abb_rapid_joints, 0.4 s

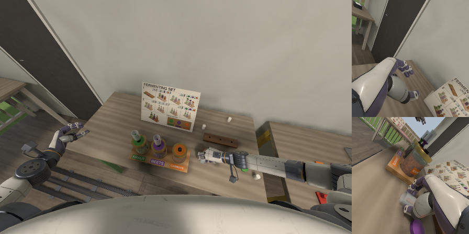R joints 33 59 -91 96 -7 13 41, 368 -173 25, 17 29 -94, 30 90 33, 29, tips 15 24 124, 23 68 125, 5 68 125, -10 40 61, -21 40 55. L joints -54 54 27 115 131 8 6, 437 460 275, 75 -57 -34, -60 -80 0, 45, tips 15 -17 125, 23 -77 125, 6 -76 125, -10 -40 66, -22 -39 60. Torso joints 914. Base. Head 0 52. Camera 125 0 768, 62 0 -79, 0 -100 0
T_ROB_R: MoveAbsJ [33.2,58.8,-90.9,96.0,-7.0,13.1,41.3], vmax, fine, tool0;
T_ROB_R: g_MoveTo 28.9;
T_ROB_R: Set_thumb [15.1,24.2,124.4];
T_ROB_R: Set_index [22.6,68.1,125.4];
T_ROB_R: Set_middle [5.0,67.9,124.8];
T_ROB_R: Set_ring [-9.5,40.1,60.7];
T_ROB_R: Set_little [-20.6,39.7,54.9];
T_ROB_L: MoveAbsJ [-54.4,54.0,27.4,115.3,130.7,7.8,5.6], vmax, fine, tool0;
T_ROB_L: g_MoveTo 44.6;
T_ROB_L: Set_thumb [15.2,-17.0,124.7];
T_ROB_L: Set_index [23.5,-76.9,125.4];
T_ROB_L: Set_middle [6.4,-76.5,125.0];
T_ROB_L: Set_ring [-9.8,-40.2,66.1];
T_ROB_L: Set_little [-21.6,-39.0,59.7];
Set_torso [913.7];
Set_base [0.0,0.0,0.0];
Set_head [-0.1,52.0];

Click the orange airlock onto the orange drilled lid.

T_ROB_R: MoveAbsJ [40.8,60.5,-97.4,100.4,-6.4,10.7,48.0], vmax, fine, tool0;
T_ROB_R: g_MoveTo 14.3;
T_ROB_R: Set_thumb [17.9,54.2,113.8];
T_ROB_R: Set_index [22.2,51.1,120.6];
T_ROB_R: Set_middle [5.9,52.7,119.0];
T_ROB_R: Set_ring [-9.6,40.6,58.0];
T_ROB_R: Set_little [-20.9,40.1,52.2];
T_ROB_L: MoveAbsJ [-54.4,54.0,27.4,115.2,130.6,7.7,5.6], vmax, fine, tool0;
T_ROB_L: Set_thumb [15.3,-16.9,124.7];
T_ROB_L: Set_index [23.5,-77.0,125.4];
T_ROB_L: Set_middle [6.4,-76.6,125.1];
T_ROB_L: Set_ring [-9.9,-40.0,66.8];
T_ROB_L: Set_little [-21.4,-39.1,59.7];
Set_base [0.0,0.1,0.0];
